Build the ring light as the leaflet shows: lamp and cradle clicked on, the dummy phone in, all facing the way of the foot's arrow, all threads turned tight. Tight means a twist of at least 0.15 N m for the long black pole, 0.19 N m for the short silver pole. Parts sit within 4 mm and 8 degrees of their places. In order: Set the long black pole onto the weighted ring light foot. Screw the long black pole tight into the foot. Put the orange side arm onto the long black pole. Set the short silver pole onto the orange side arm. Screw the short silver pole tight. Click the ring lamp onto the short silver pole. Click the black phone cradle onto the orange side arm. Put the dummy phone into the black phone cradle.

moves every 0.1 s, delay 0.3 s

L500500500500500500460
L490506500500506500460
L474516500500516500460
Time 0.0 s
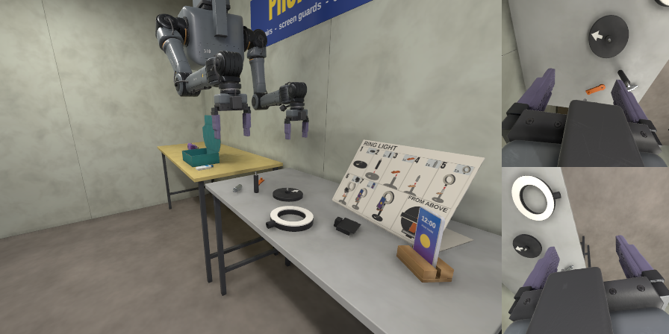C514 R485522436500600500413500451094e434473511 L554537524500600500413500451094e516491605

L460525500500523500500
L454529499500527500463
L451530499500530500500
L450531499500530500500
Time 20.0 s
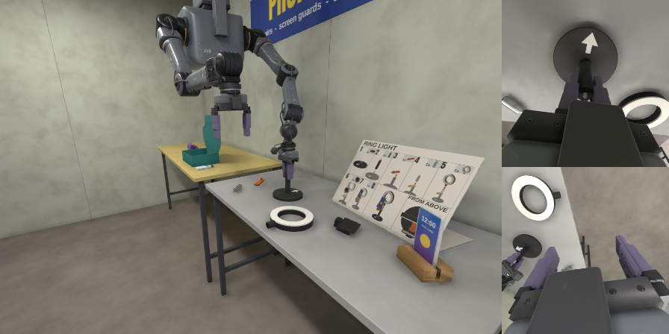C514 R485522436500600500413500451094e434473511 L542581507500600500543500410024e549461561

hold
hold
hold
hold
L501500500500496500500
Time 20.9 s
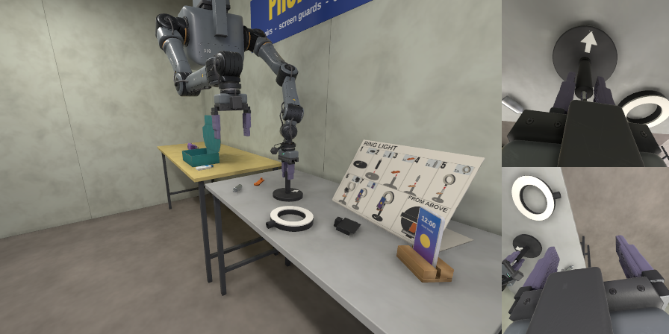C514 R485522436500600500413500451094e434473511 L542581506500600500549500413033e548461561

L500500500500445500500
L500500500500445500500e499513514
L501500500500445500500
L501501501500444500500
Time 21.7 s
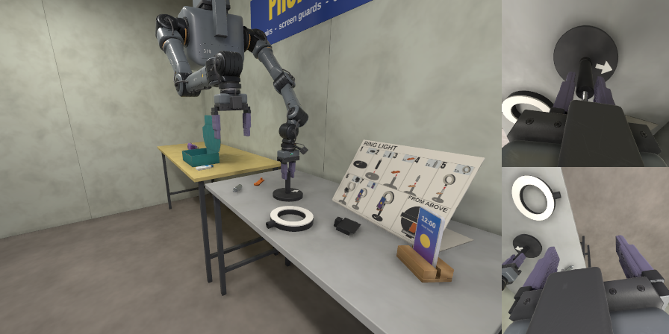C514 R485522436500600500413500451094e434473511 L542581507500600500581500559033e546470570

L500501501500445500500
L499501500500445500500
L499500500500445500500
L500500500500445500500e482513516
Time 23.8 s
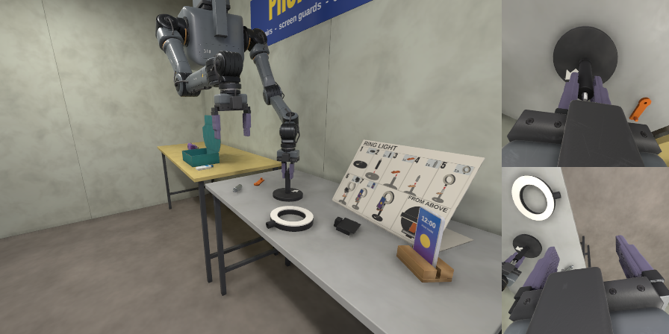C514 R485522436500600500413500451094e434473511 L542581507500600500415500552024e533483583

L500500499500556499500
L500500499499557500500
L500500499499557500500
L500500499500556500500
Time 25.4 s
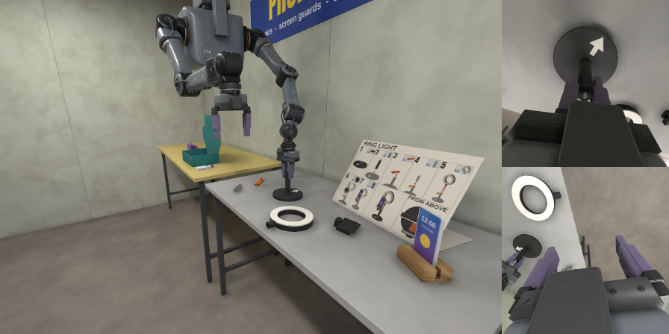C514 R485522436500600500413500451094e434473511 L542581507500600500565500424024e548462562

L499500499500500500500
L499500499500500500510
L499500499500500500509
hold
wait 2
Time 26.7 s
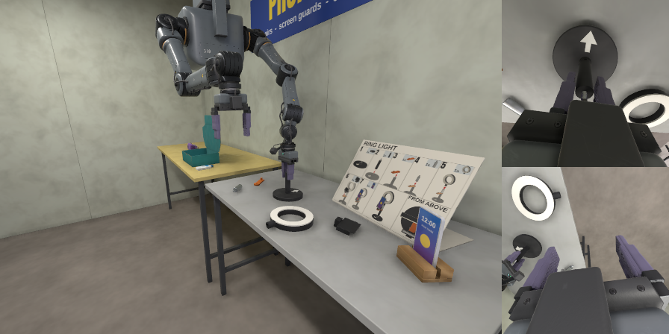C514 R485522436500600500413500451094e434473511 L541581506500600500541500409033e548461561

L500501501500445500500
L501501500500444500500
L500500500500444500500
L500500500500445500500
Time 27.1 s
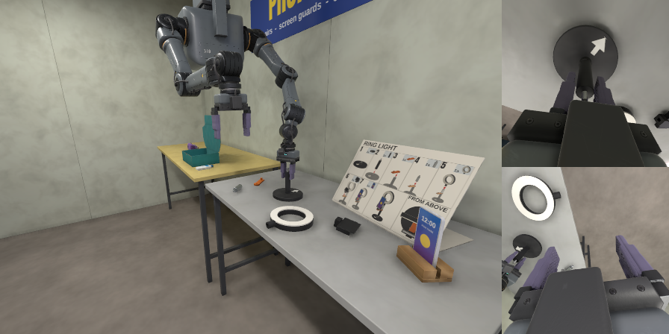C514 R485522436500600500413500451094e434473511 L541581507500600500584500447033e548464564

L500500500500445500500e496513514
L500500500500445500500
L500501501500445499500
L500500500500445499500
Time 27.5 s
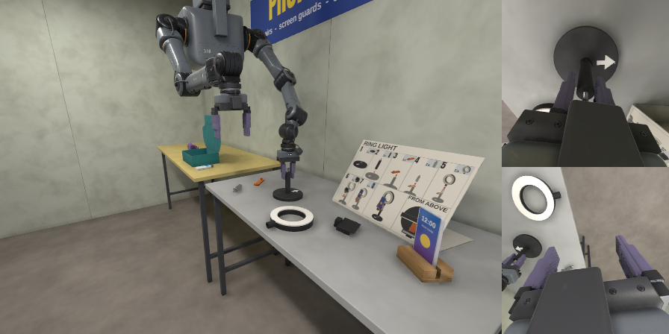C514 R485522436500600500413500451094e434473511 L542581507500600500596500529033e547468568

L500500500500445500500
L500500500499444500500
L499501500500444500500
L499501500500445500500
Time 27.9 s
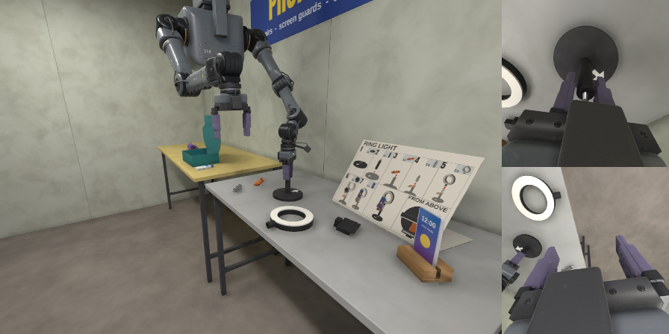C514 R485522436500600500413500451094e434473511 L542581507500600500540500592033e544474574

L500500499500445500500
L500500500500445500500
L500500500500445499500
L500500500500445499500
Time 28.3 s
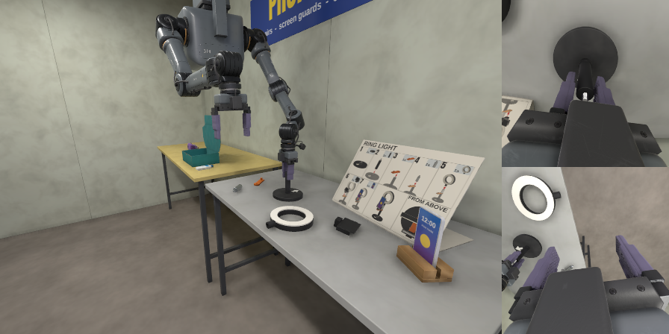C514 R485522436500600500413500451094e434473511 L542581507500600500456500590033e539479580

L500500500500449500467
L500500500500469500500
L500500500500490499500
hold
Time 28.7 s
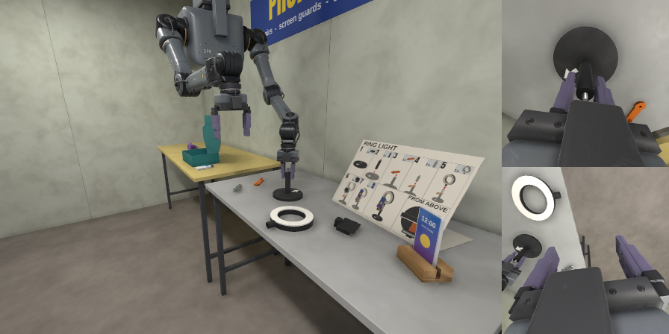C514 R485522436500600500413500451094e434473511 L542581507500600500403500525033e531484584

hold
hold
L500500500500504500500
L500500500500524500500
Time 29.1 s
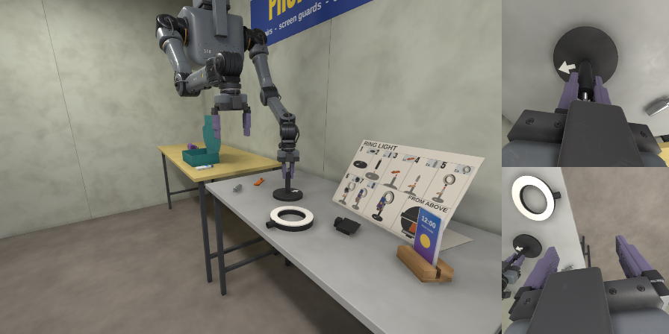C514 R485522436500600500413500451094e434473511 L542581507500600500400500497024e528485585

L500501500500546500500
L500501500500554500500
L500501500499555500500
L500501500500556500500
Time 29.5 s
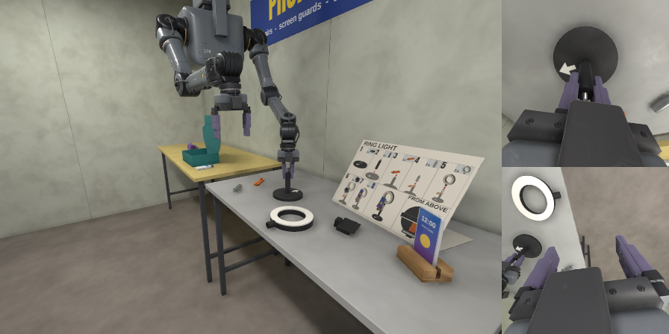C514 R485522436500600500413500451094e434473511 L542581507500600500401500513024e529484585

L500501499500557500500
L500501499500556500500
L500500499500556500500
L500500499500556500500
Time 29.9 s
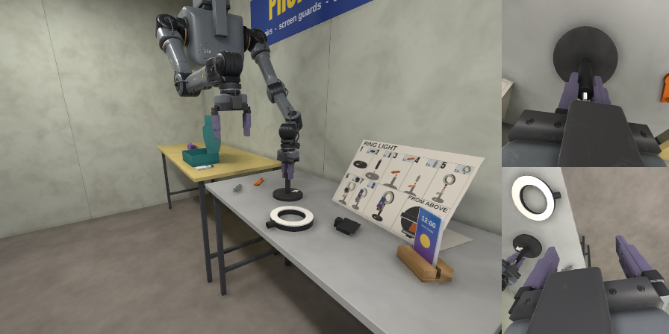C514 R485522436500600500413500451094e434473511 L542581507500600500444500583024e538480580

L500500499500556500500
L500500499500556500500
L500501499500556500500
L500501499500556500500e503491491
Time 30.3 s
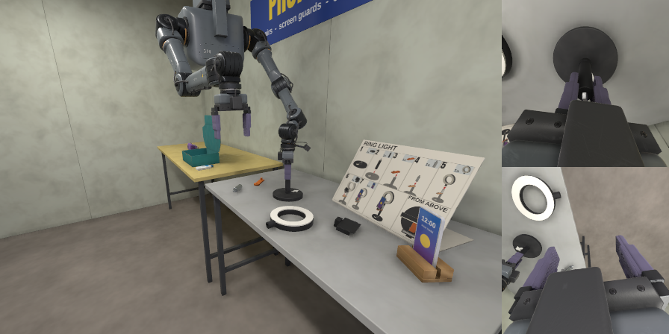C514 R485522436500600500413500451094e434473511 L542581507500600500527500596024e544474574

L500501498500556500500
L500501498500556500500
L500501498500556500500
L500501498500556500500
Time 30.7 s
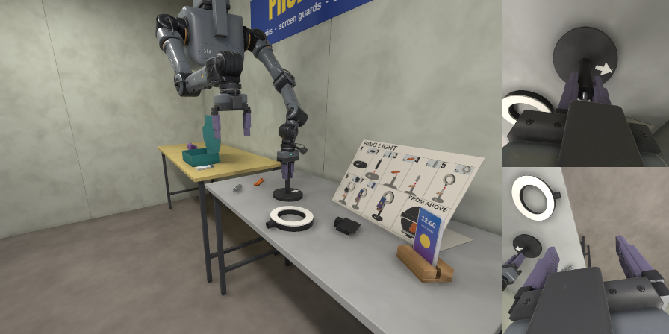C514 R485522436500600500413500451094e434473511 L542581507500600500591500542024e547470570

L499501498500556500500
L499501498500556500500
L499501499500552500500
L499500499500532500500
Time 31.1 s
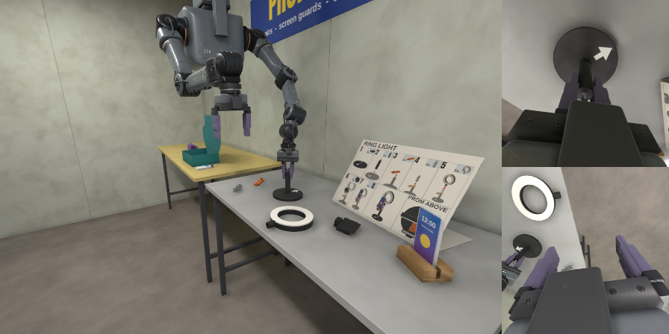C514 R485522436500600500413500451094e434473511 L542581507500600500591500459024e548465565

L499500499500511500500
hold
hold
L499500499500500500510
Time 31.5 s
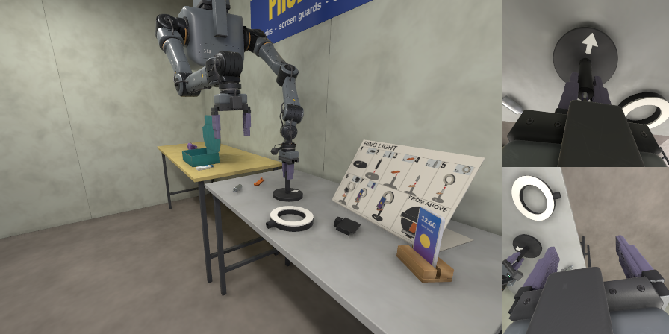C514 R485522436500600500413500451094e434473511 L542581507500600500543500410024e549461561

L499500499500500500509
hold
hold
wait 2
L501501500500487500500
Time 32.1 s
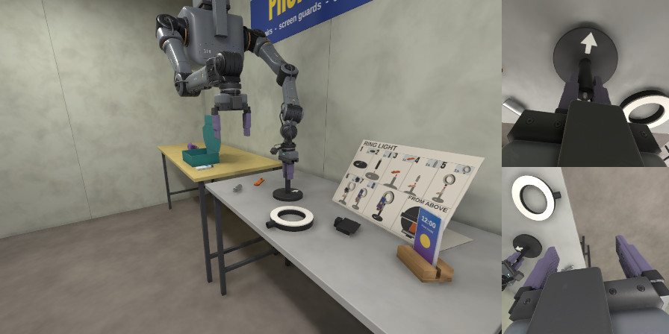C514 R485522436500600500413500451094e434473511 L542581507500600500542500409026e548461561

L500501500500464500500
L500500501500449500500
L500500501500445500500
L500500500500445500500
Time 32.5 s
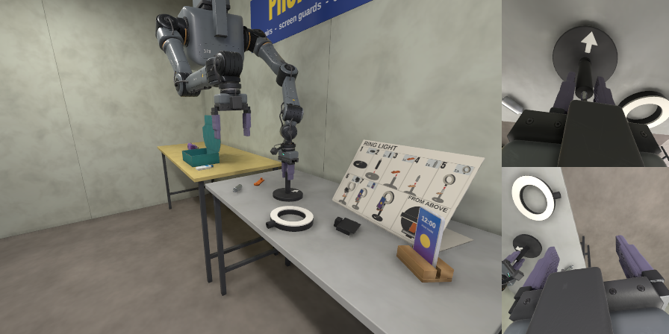C514 R485522436500600500413500451094e434473511 L542581507500600500549500413033e548462561

L500500500500445500500
L501500500500445500500e497512513
L501500500500444500500
L500501500500444499500
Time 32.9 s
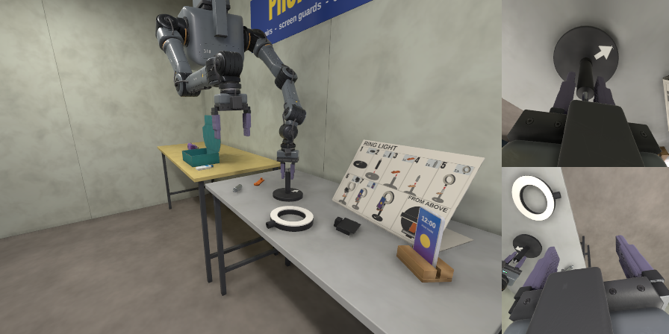C514 R485522436500600500413500451094e434473511 L541581507500600500597500476033e547466565

L500500499500445499500
L499500500499445500500
L500500500499445500500
L500501501500445500500
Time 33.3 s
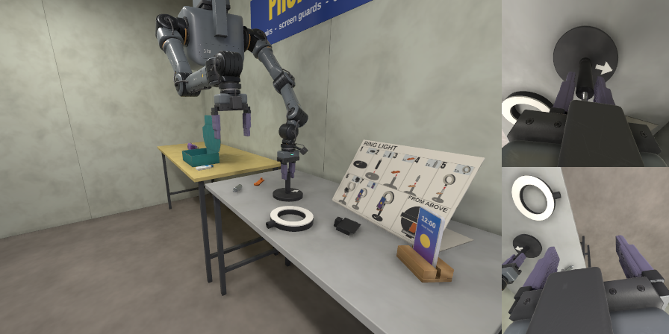C514 R485522436500600500413500451094e434473511 L542581507500600500581500559033e546471570

L500500499500445500500
L499500500500445500500
L499500500500445500500
L500501500500445500500
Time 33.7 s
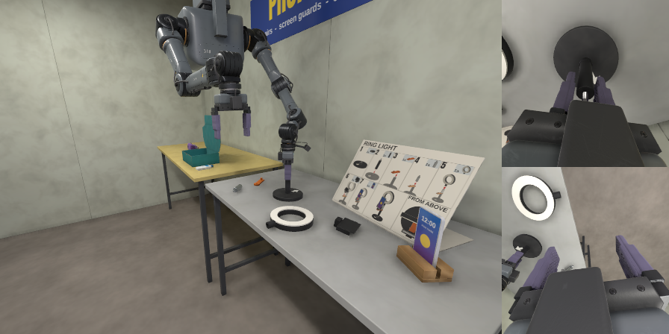C514 R485522436500600500413500451094e434473511 L542581507500600500509500600033e543476576

L500500500500444500500e479512513
L500500500500445500500
L499501500500445499500
L500500499500458499485
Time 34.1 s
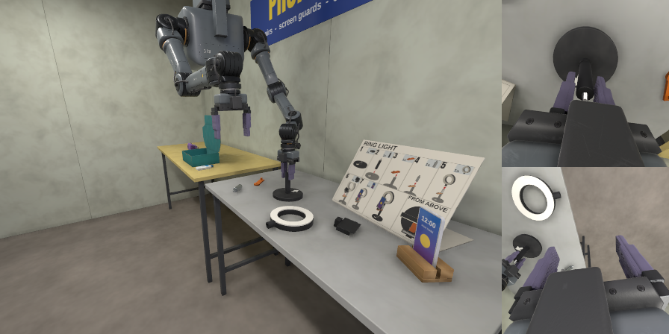C514 R485522436500600500413500451094e434473511 L542581507500600500430500571033e536481581

L500500500500481500500
hold
hold
hold
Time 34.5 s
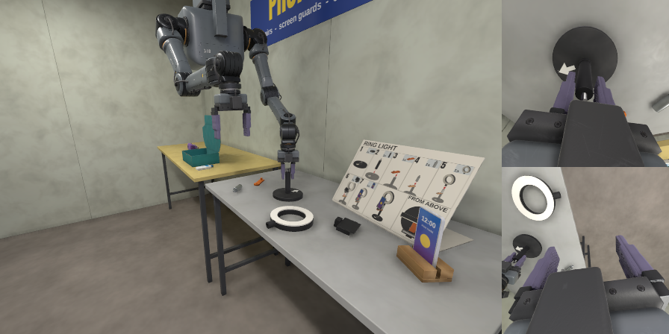C514 R485522436500600500413500451094e434473511 L541581507500600500400500501033e527484585

hold
hold
hold
hold
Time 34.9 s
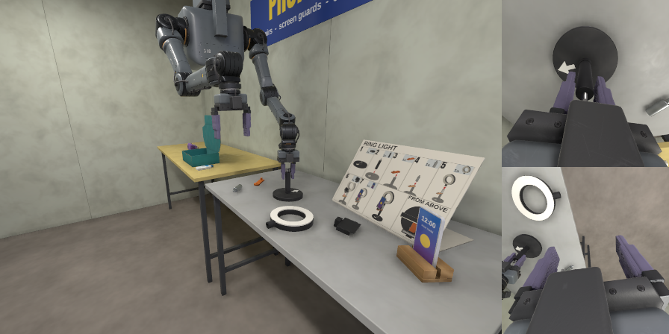C514 R485522436500600500413500451094e434473511 L542581507500600500400500498032e527484585

hold
L500500500500513500500
L500500500500535500500
L500500500500551500500
L500500500499556499500
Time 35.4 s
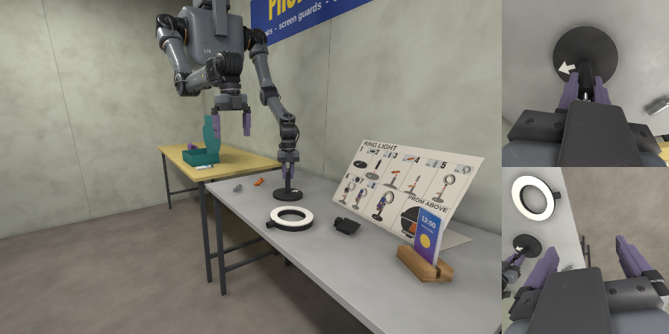C514 R485522436500600500413500451094e434473511 L542581507500600500400500500024e527484585

L500500499499556499500
L500500499500556500500
L500500499500556500500
L500500499500556499500
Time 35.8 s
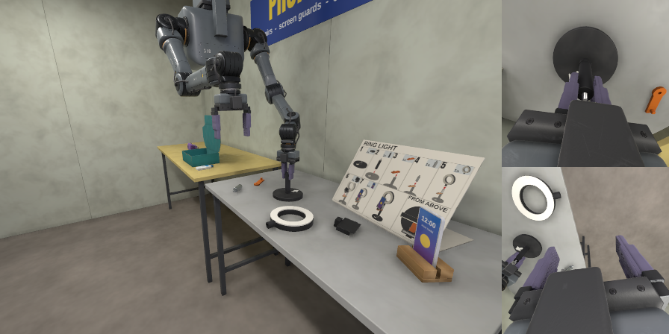C514 R485522436500600500413500451094e434473511 L542582507500600500428500569024e534482582

L500500499500556499500
L500500499500556500500
L500500499500556500500
L500500499499556500500
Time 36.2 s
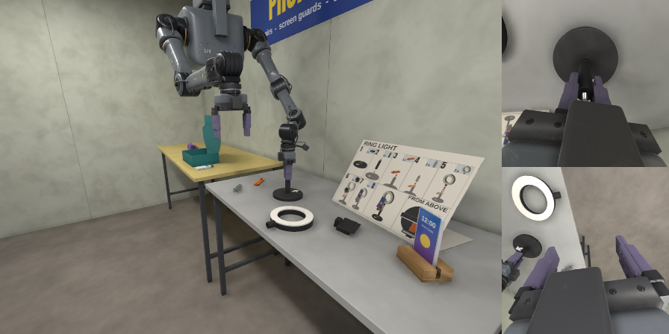C514 R485522436500600500413500451094e434473511 L542582507500600500506500600024e542476576

L500501499499556500500
L500501499500555499500
L500501499499555499500
L500502499499556500500
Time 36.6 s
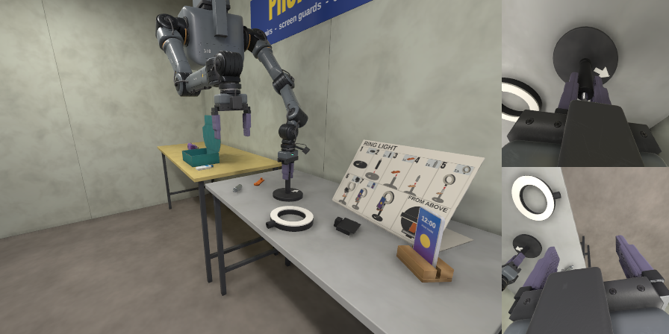C514 R485522436500600500413500451094e434473511 L542582507500600500580500560024e545471571

L500502499500556500500
L500503499500556500500
L499503499499556500500
L500503499499556500500e499495493
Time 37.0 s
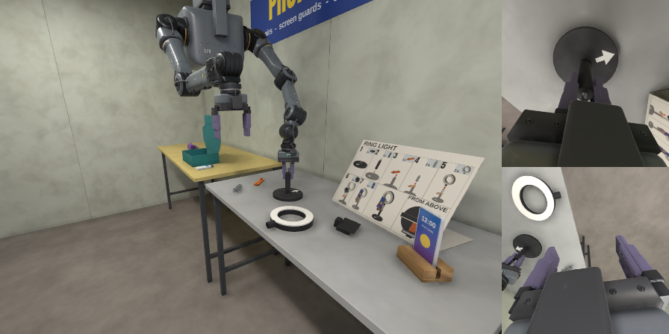C514 R485522436500600500413500451094e434473511 L542582507500600500598500479024e547466566

L501503500500544500500
L501502500500522499504
hold
hold
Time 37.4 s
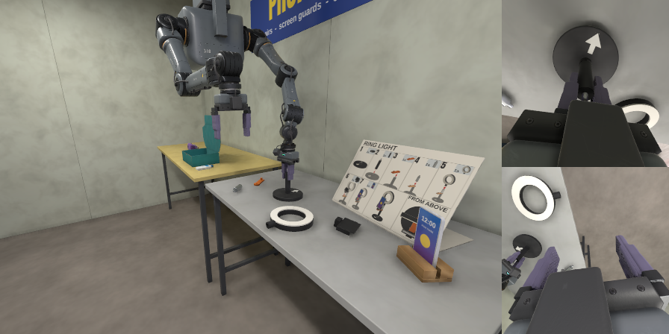C514 R485522436500600500413500451094e434473511 L541582507500600500551500414025e547462562

hold
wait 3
L501500500500500500510
L501498500500497500509
L499498499500482500500
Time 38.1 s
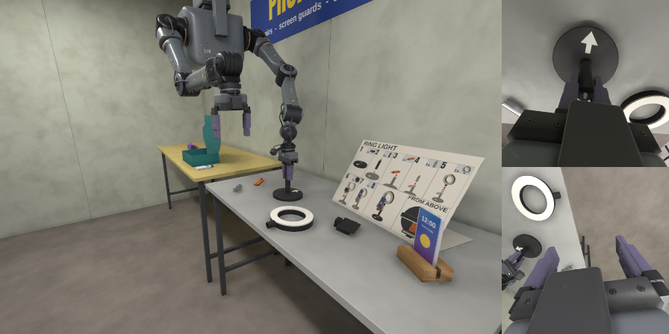C514 R485522436500600500413500451094e434473511 L541582507500600500542500409024e547462561

L499499499500465500500
L499500500500458500500
L500501501500457500500
L500500500499457500500
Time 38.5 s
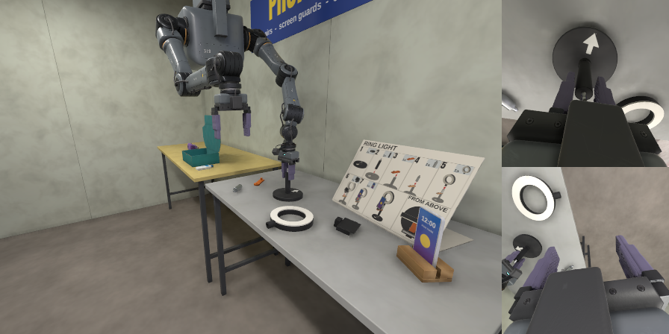C514 R485522436500600500413500451094e434473511 L542582507500600500559500419034e548462561

L500500500499461500484
L500500500500476500500
hold
hold
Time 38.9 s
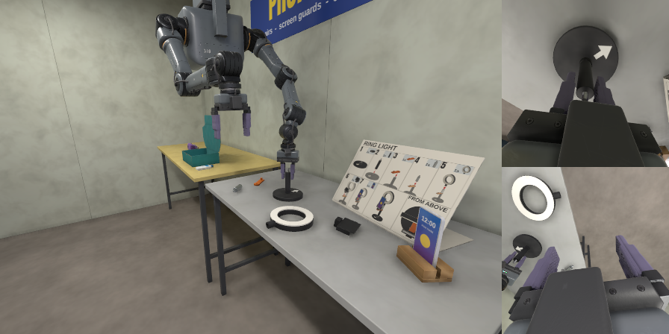C514 R485522436500600500413500451094e434473511 L542582507500600500596500472026e547465565

L500501500500502500493
L500502500500518500500
L500503500500536500500
L500503500500543500500
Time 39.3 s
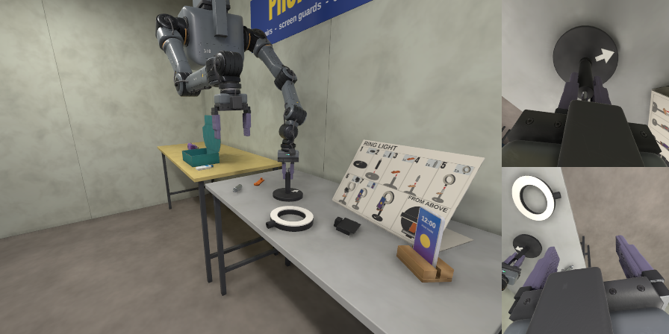C514 R485522436500600500413500451094e434473511 L542582507500600500599500485024e547466566

L500503501500545500500
L501503501500545499500
L501503501500542499500
L502502501500527499500
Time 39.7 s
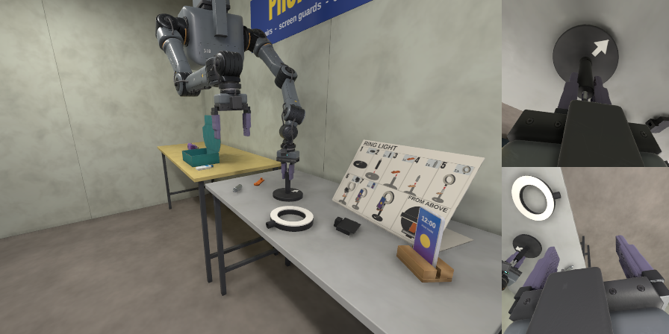C514 R485522436500600500413500451094e434473511 L541582506500600500579500439025e547464563

hold
L502502500500503500500
hold
hold
